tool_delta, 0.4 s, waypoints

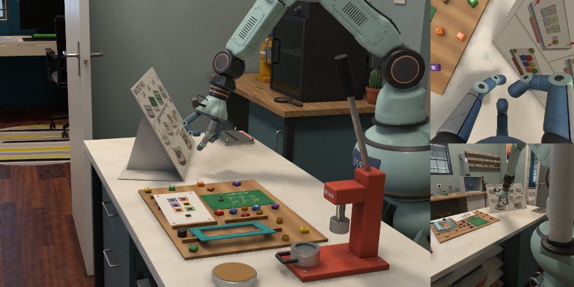R -32 504 1818, -31 93 -21, -34 9 93, 9, tips 0 0 147, 16 10 108, -16 9 109. Base. Camera 590, 1 26 96, 100 -2 0

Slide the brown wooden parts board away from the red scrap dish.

R559410531508511580499i500500500m500500500 B500500500
